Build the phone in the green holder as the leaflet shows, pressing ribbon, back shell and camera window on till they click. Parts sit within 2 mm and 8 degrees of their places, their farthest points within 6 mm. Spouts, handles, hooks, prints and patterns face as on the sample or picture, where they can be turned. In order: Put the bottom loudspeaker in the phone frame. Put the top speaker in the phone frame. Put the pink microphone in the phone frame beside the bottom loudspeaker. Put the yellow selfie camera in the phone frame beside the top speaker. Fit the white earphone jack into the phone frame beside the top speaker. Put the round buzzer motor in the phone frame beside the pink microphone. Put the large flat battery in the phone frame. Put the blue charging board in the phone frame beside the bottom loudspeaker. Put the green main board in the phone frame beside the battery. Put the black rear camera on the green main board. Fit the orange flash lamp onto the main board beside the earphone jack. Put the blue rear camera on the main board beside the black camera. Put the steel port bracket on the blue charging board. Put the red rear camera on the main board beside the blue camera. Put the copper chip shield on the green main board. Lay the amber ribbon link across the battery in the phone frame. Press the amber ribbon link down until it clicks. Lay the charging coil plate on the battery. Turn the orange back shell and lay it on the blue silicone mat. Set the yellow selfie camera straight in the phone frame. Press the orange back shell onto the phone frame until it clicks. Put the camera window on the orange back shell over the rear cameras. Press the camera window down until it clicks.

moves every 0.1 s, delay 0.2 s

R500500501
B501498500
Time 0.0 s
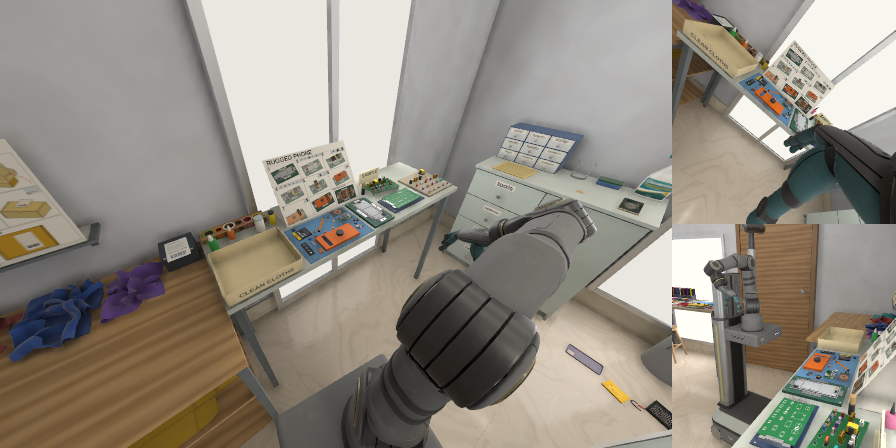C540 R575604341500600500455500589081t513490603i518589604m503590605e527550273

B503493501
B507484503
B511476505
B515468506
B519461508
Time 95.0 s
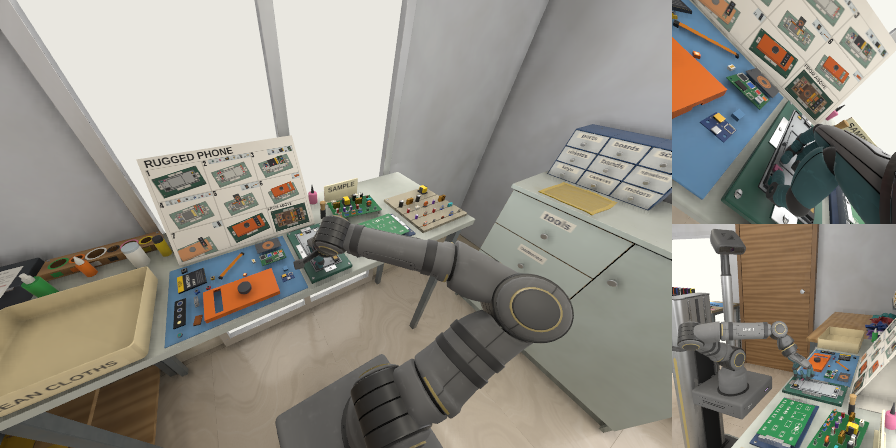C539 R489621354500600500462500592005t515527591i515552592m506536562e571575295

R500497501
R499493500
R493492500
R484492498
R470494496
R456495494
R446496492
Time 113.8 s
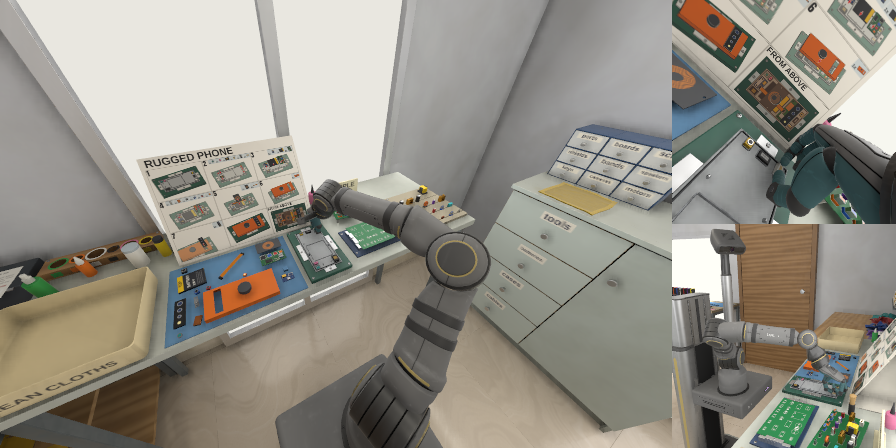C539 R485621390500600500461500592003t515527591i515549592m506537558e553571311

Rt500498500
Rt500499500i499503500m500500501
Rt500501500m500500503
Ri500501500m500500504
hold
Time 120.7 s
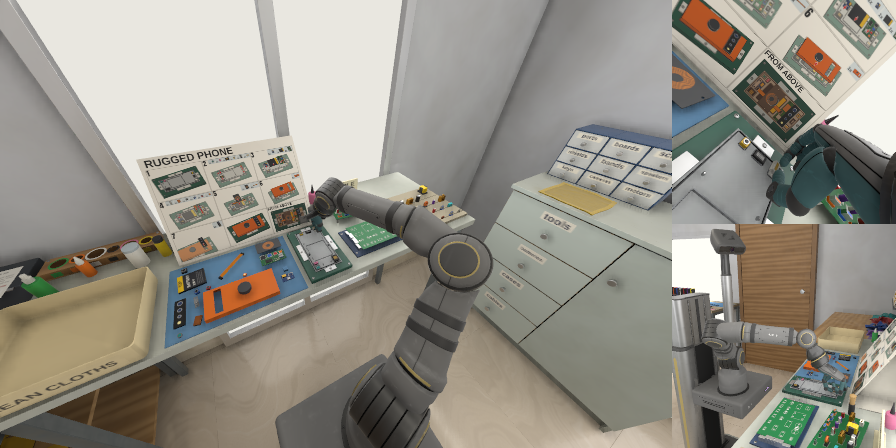C539 R486619390499600501458499591002t515527591i515548592m505536557e554572311

hold
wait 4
R501501500500502500500
R503501500500504500500e500499499
R503502500e500499499
R502502501500503500500
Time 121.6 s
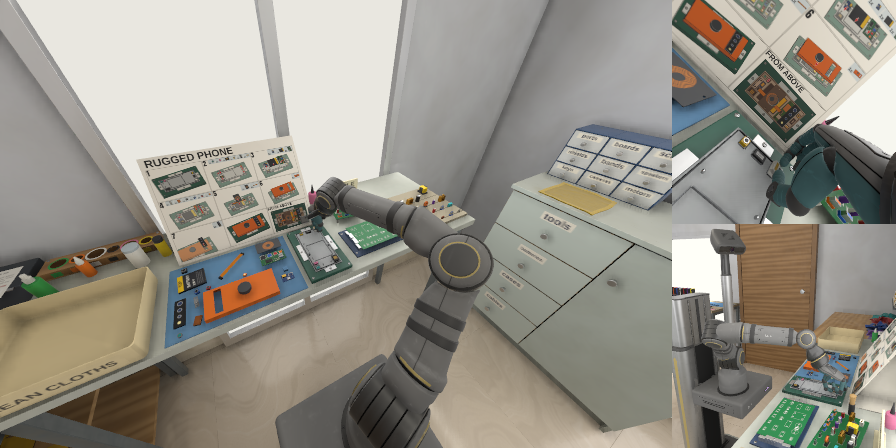C539 R486620390500600500457499590002t515527591i515548592m505536557e554572311

R501503501
R500503501
hold
hold
R500501500
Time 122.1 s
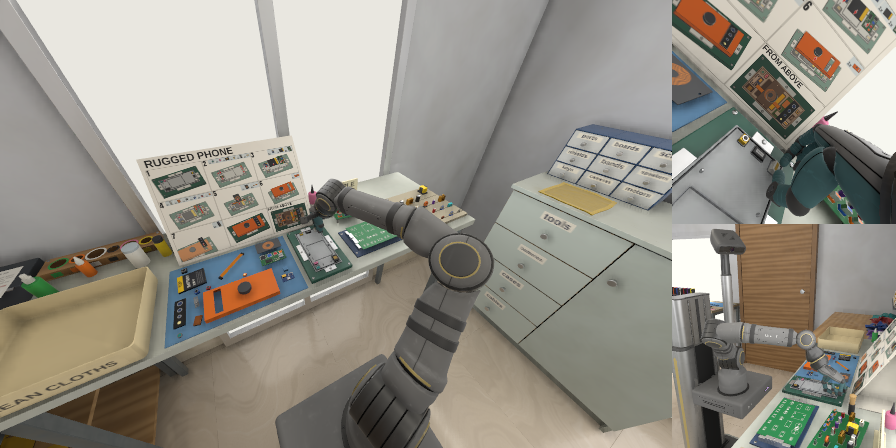C539 R486621390500600500461499592002t515527590i515548592m505536557e554572311

hold
hold
hold
Rt500502500i501498499
Rt499499501i499505501m500500503
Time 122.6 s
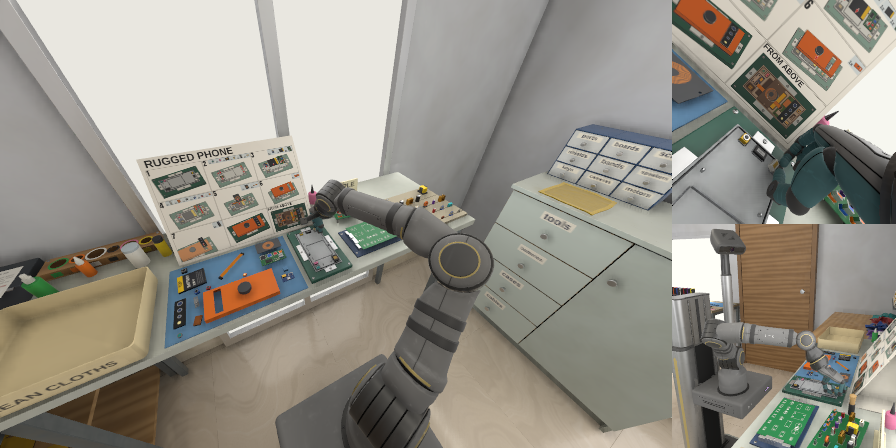C539 R486621390500600500461499592000t515530590i516546591m505536557e554572311

Rt499496501i499507501
hold
Rm500500502
Rm500500502
hold
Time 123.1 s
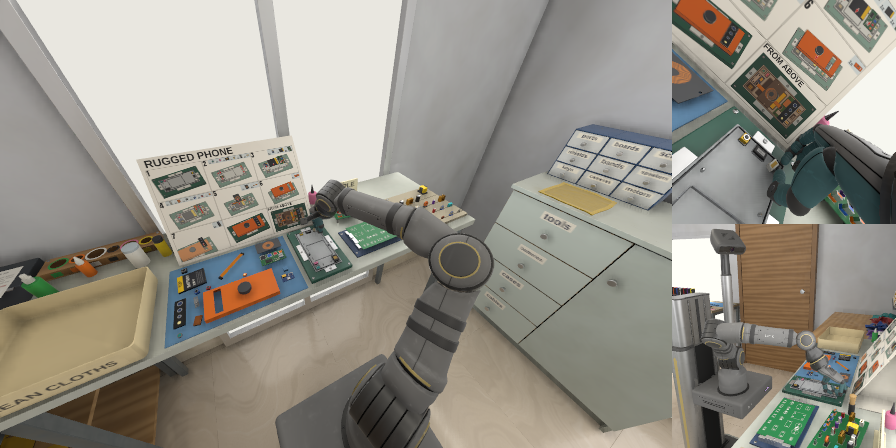C539 R486621390500600500461499592004t514527590i515551592m505536560e554572311

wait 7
R500496500t501499500i500501499
R500493500
R500491500500502500500t500499500m500500501
R499491500500506500500
R498493499500512500500
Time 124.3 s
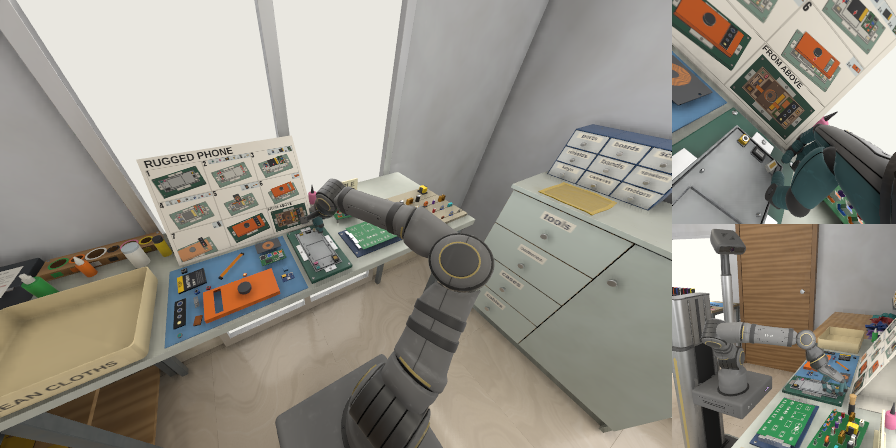C539 R486620390500600500461499592007t515525591i515553591m505536562e554572311

R497494499500517500500
R496495498500521499500e481485495
R496496498500522499500e479486496
R495498497500520499500
R495499497500517500500
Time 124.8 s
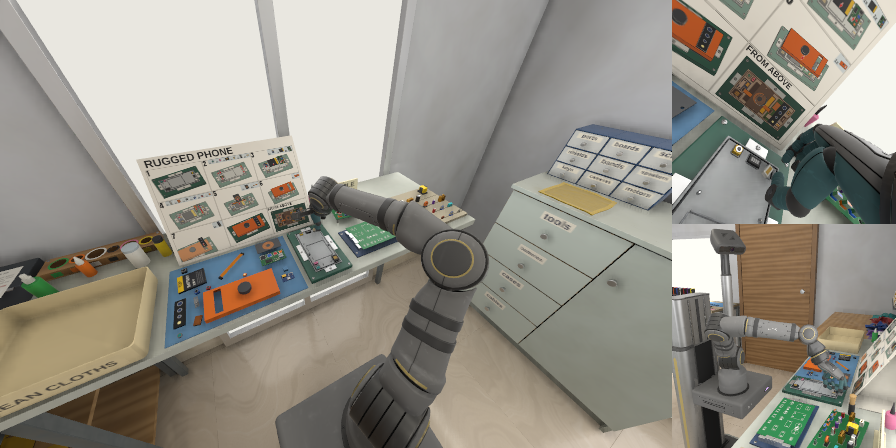C539 R485617390500600500481500598007t515525591i515554591m505536563e548567309

R496500498500511500500
hold
hold
R500500500500501500500
hold
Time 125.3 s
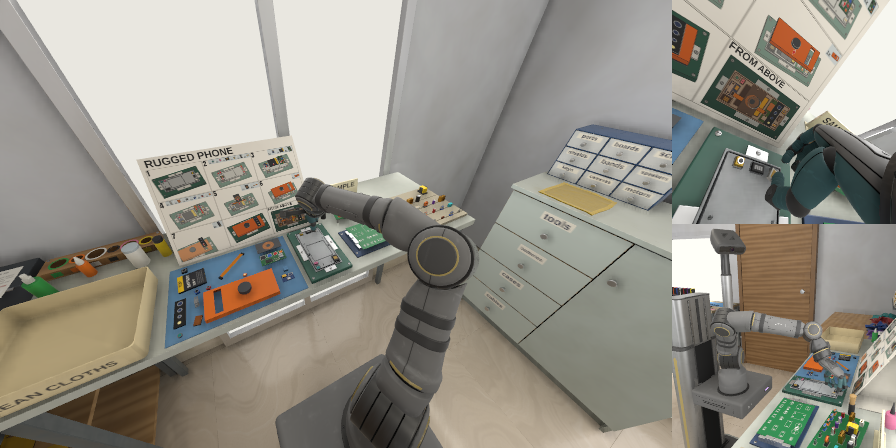C539 R484617389500600500497500600007t515525591i515554591m505536563e544564308

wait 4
R501505501
R501510500
R501512500499501500500
R500510500
hold
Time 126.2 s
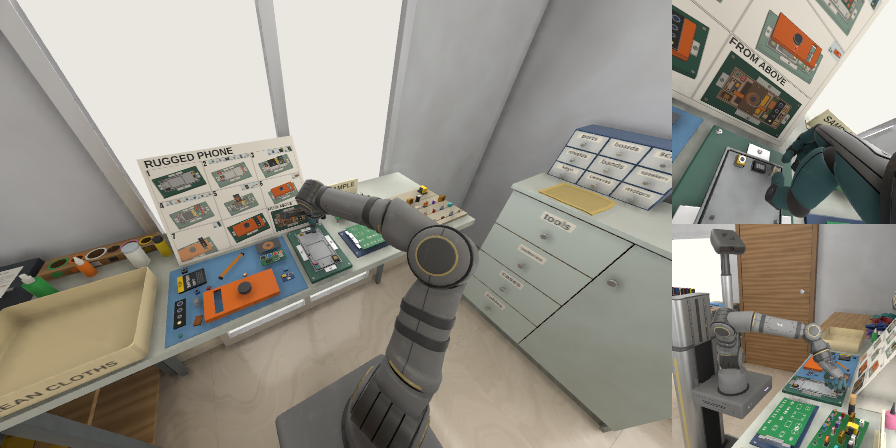C539 R484619389500600500497500600007t515525591i515554591m505536563e544564308

hold
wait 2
Rt500503500i500498500
Rt500505500i500495500
hold
Ri500495500
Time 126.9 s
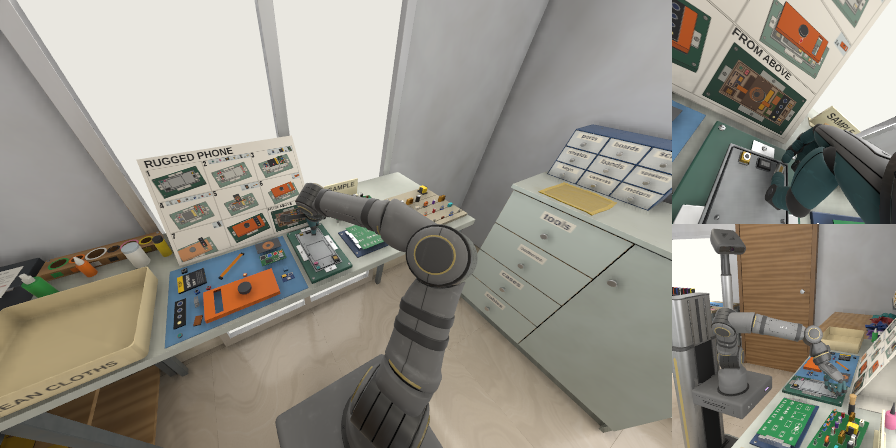C539 R484621389500600499498501600006t515526591i515553591m505536563e543564309

Rt500498500i500499500
Rt500500499i500498499m500500498
hold
Rt500502499i500497499m500500497
hold
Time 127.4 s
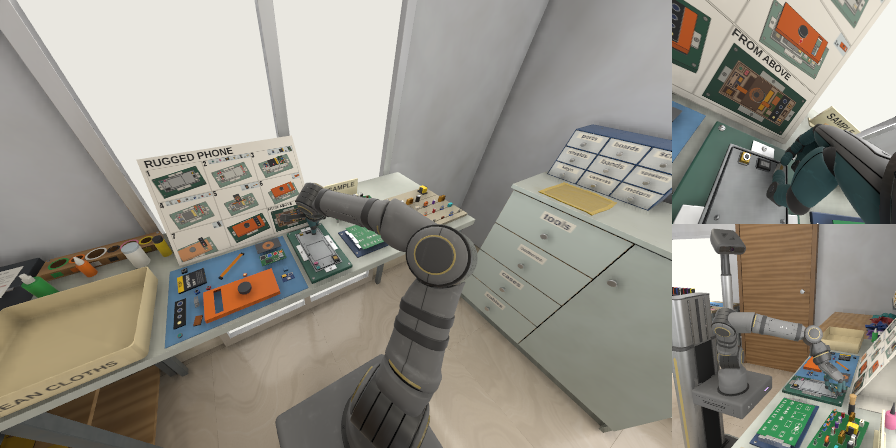C539 R484621389500600499498501600003t514528591i515550592m505536562e543564309

Rm500500498
Rm500500498
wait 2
R500499500
R500497500
R501495500
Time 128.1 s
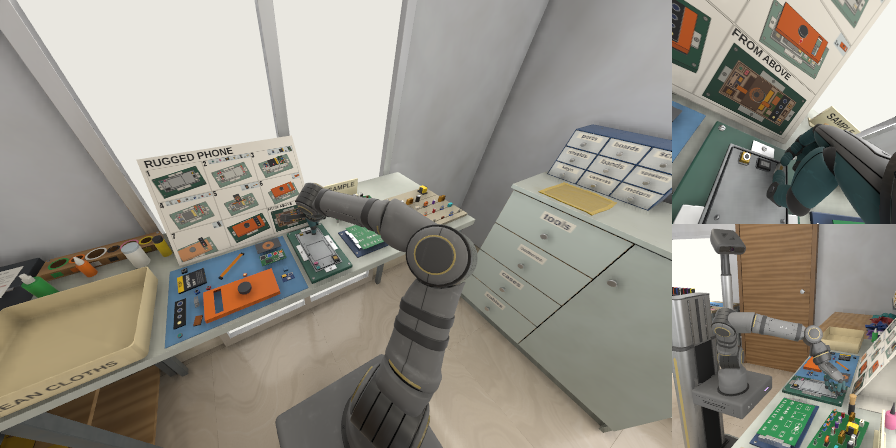C539 R484621389500600499498501600002t514528590i515549592m505536558e543564309

R501494501500499500500
R501495501500497500500
R501497502500494500500
R501499502500488500500
R501500502501482501500
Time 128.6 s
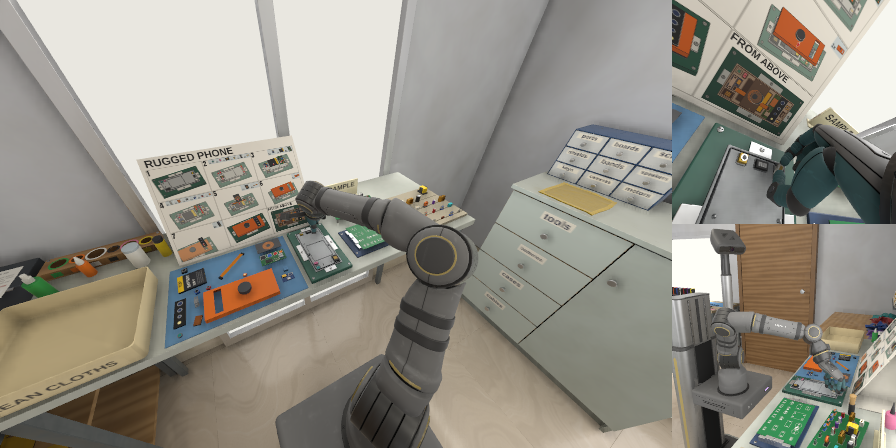C539 R484619389500600499497501600002t514528591i515549592m505536558e544564308

R501500502501477501500e522515505
R501500502500475501500
R501501502500478500500
R501501501500481500500
R501501501
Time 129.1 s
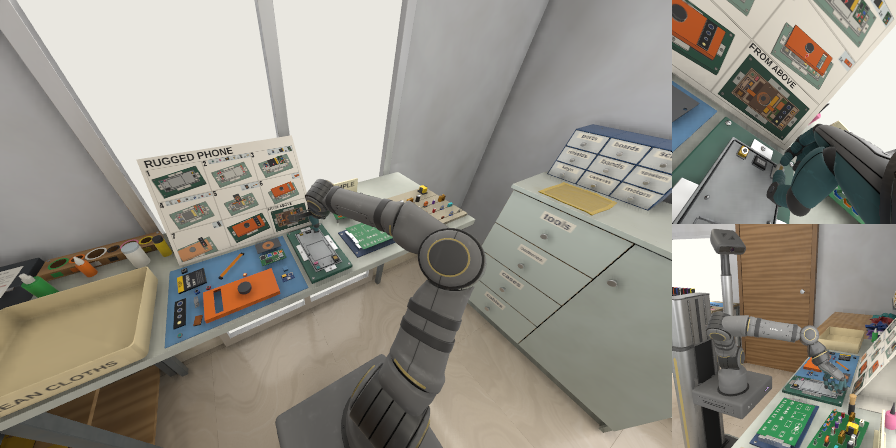C539 R485619389500600500475500597002t514528591i515549592m505536558e550568309

R500500501500493500500
hold
R500500500
hold
hold
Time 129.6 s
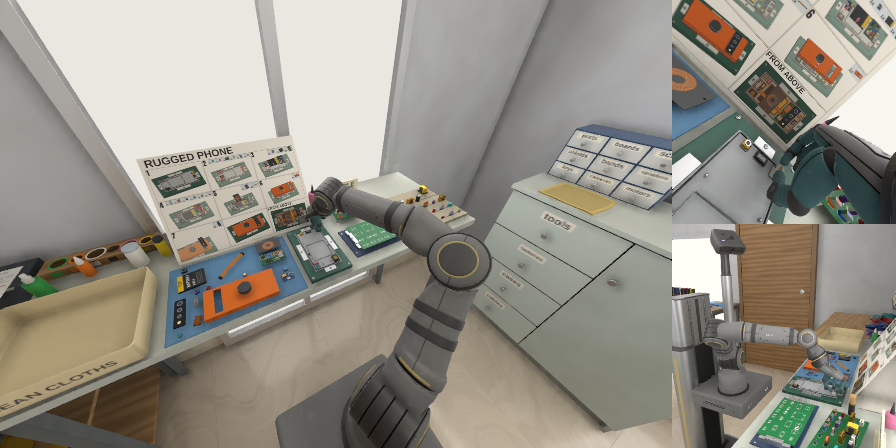C539 R485619390500600500458500591002t514528591i515549592m505536558e553572311

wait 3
R499501500500501500500
R499501500500502500500
R499502500
R499502500
R500502500
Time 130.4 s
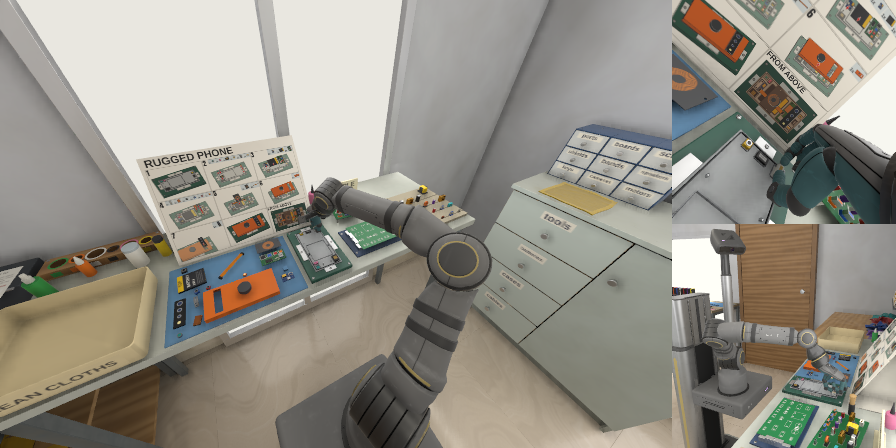C539 R485620389500600500459500591002t514528591i515549592m505536558e553572311

hold
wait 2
R500501500
R500502500
hold
hold
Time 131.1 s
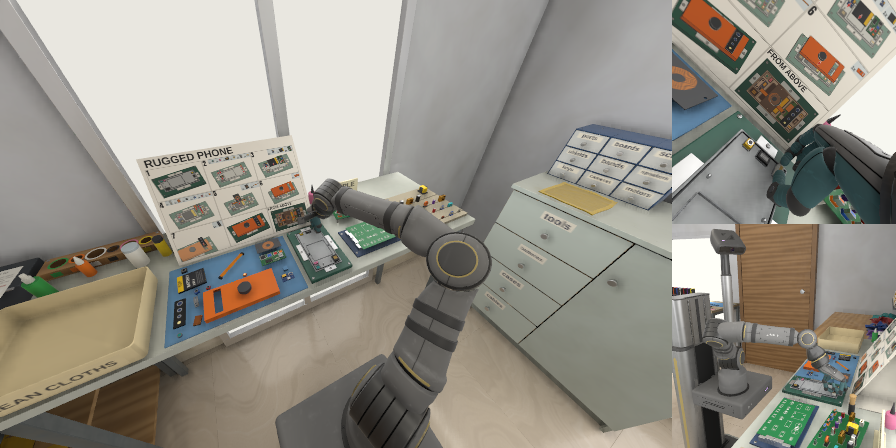C539 R485620389500600500460500592002t514528591i515549592m505536558e553571311

R500501501
hold
hold
hold
Rt500501499i500499499
Rt501500500i500499500
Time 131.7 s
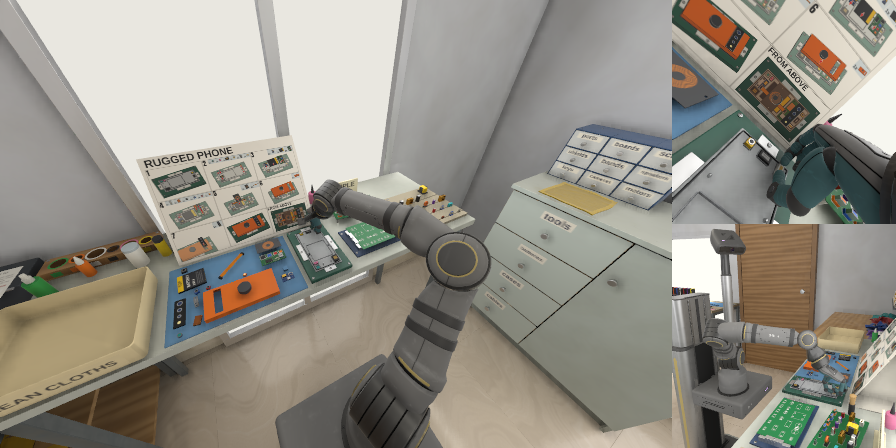C539 R485621389500600500460500592002t514528591i515549592m505536558e553571311

Rt500499500i500501500
Rt500498500i500502500
Rt500497500i500503500
Rt500499500i500503500m500500502
Rm500500503
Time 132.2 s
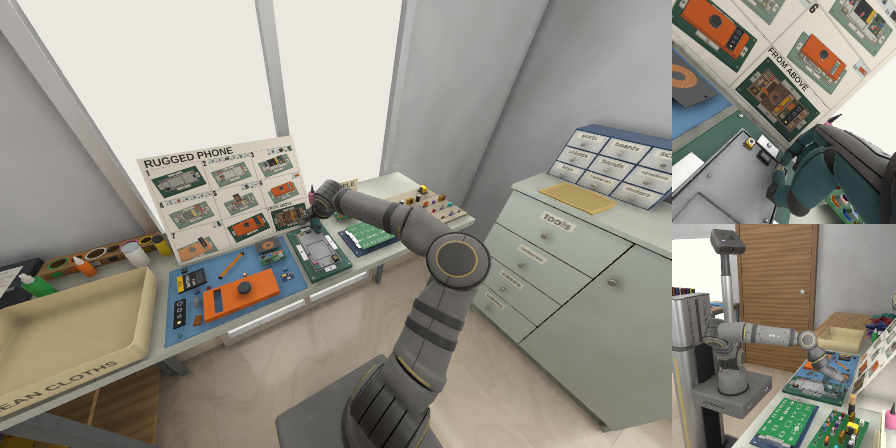C539 R485621390500600500460500592004t515527590i515550592m505536558e553571311

Rm500500504
hold
hold
R500496500t500501500
R499493499
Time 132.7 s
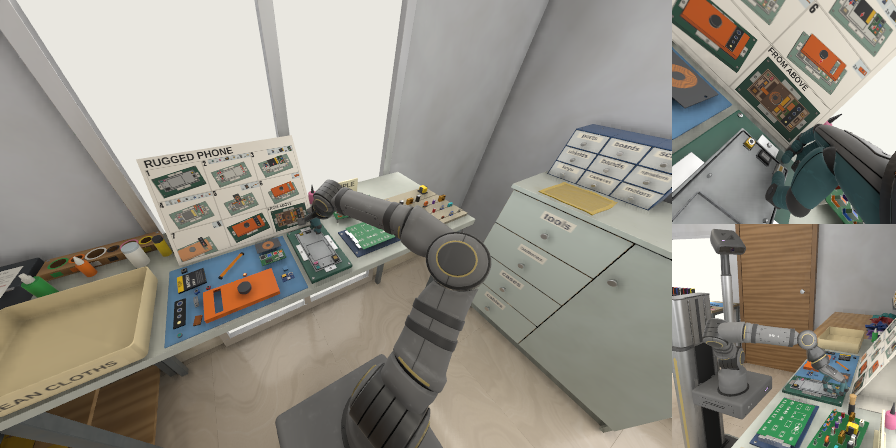C539 R485621390500600500460500592006t514526590i515553592m505536562e553571311

R496491495500498500500
R491491488500496500500
R481492477500492500500e502497496
R472493466500489500500e502496495
R464495456500487500500e501495494
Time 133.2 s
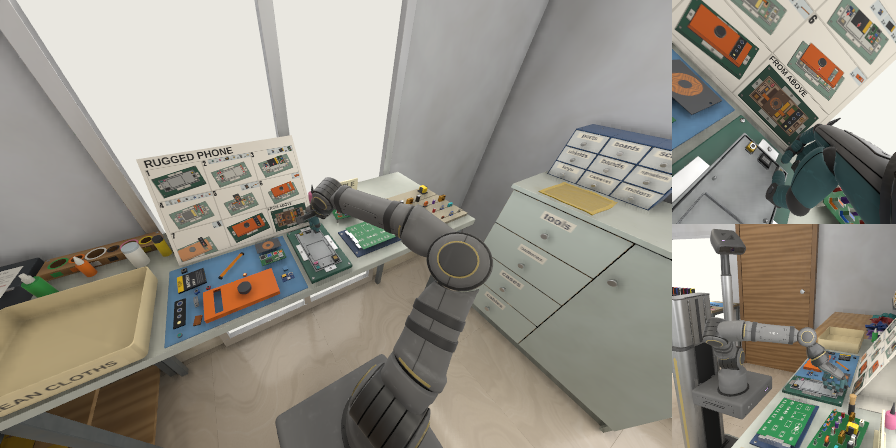C539 R483618387500600500458500591005t515527590i515553592m505536562e553571310

R460496450500486500500
R457497447500485500500
R457498446499485500500
R456499445499484500500
R456499445499485500500e490495501
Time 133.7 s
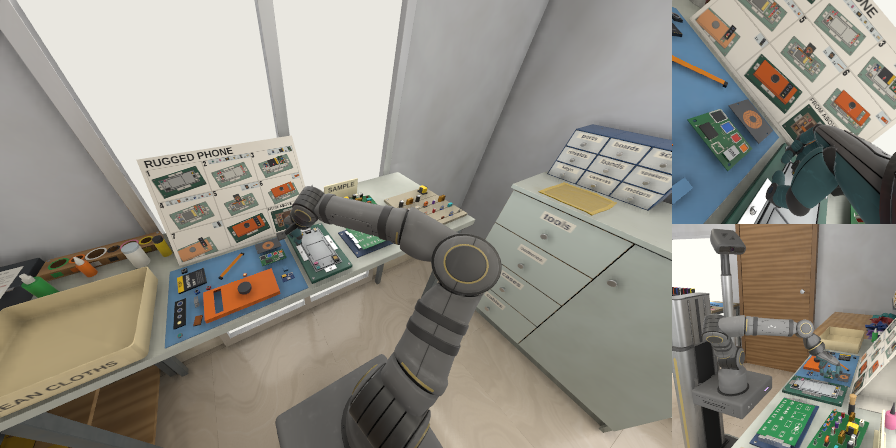C539 R469617370500600501443499582005t515527590i515553592m505536562e553569308

R456499445499485501500
R456500446500485501500
R457500446500485500500
R456501446500485500500
R457501446499485500500
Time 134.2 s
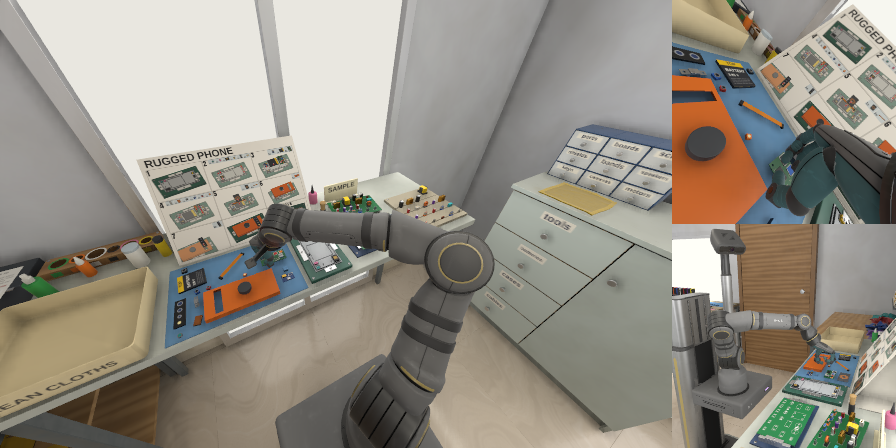C539 R452617348500600500427500569005t515527590i515553592m505536562e548566308

R456502446499485500500
R457502445499484501500e469495505
R456503445500484501500e467495504
R457504446500485501500
R457505447500485500500
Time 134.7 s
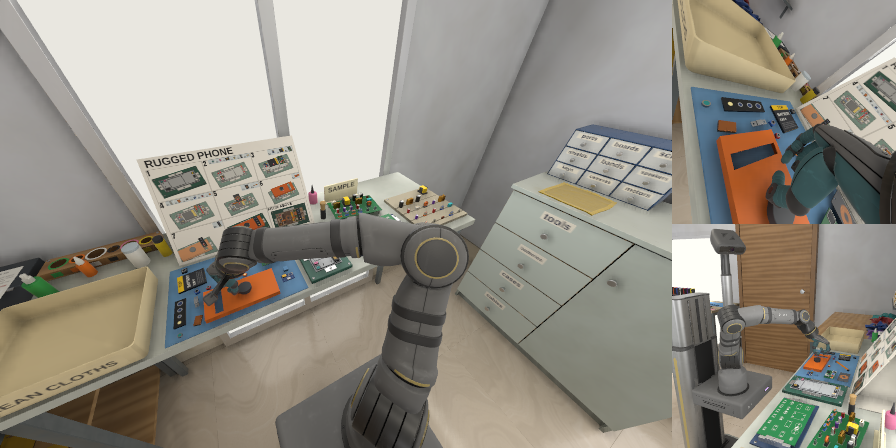C539 R435617327500600500415500552005t515527590i515553592m505536562e538563308

R462506452500485500500
R467507459499485500500
R477508471499487500500
R486507482499489501500
R493505491500493501500
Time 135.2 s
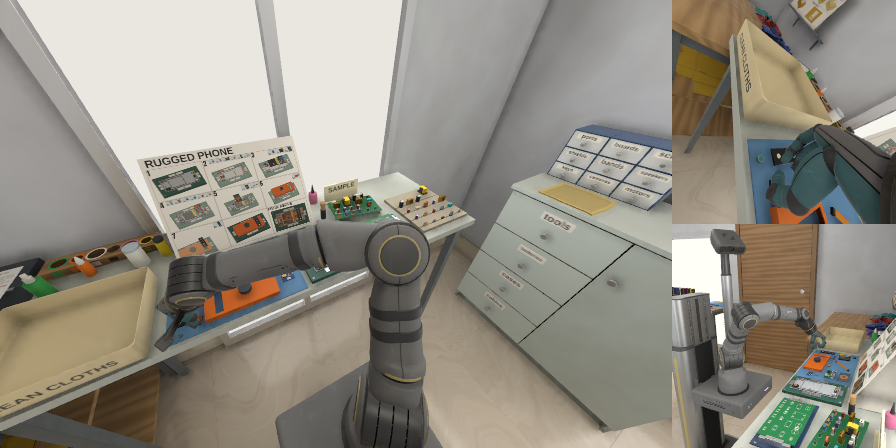C539 R420620308501600500406500534005t515527590i515553592m505536562e524561309

hold
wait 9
R501499501
hold
hold
hold
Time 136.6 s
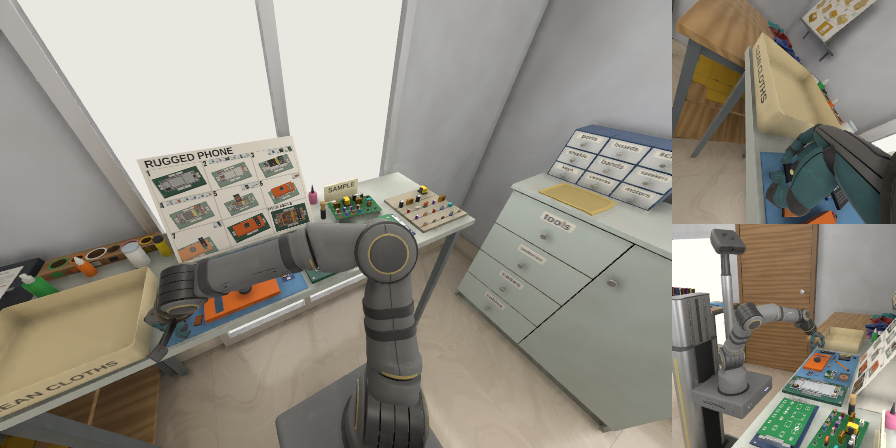C539 R417621304500600500404500526005t515527590i515553592m505536562e520562310

R501505501
R501510502500499500500
R501512502
R501509502
R501505501
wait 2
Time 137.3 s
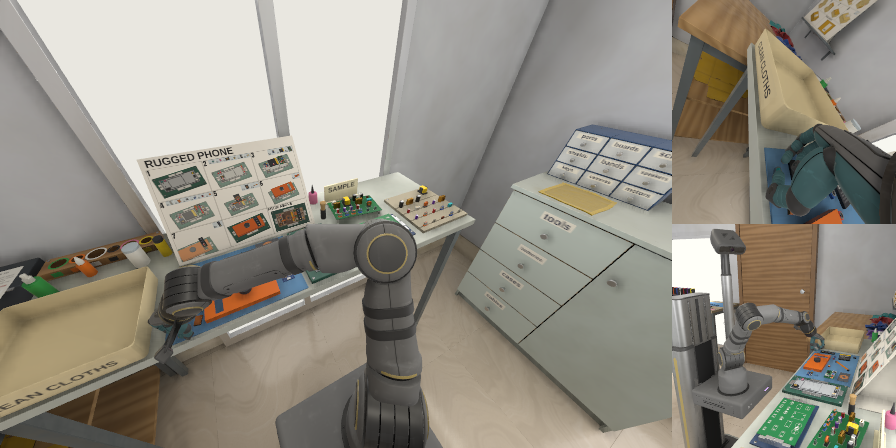C539 R418624305500600500403500526005t515527590i515553592m505536562e520562310

hold
Rt500502500i500497500
Rt500504500i500495500
Ri500495500
Rt500503500i500495500
Rt500503500i501495500
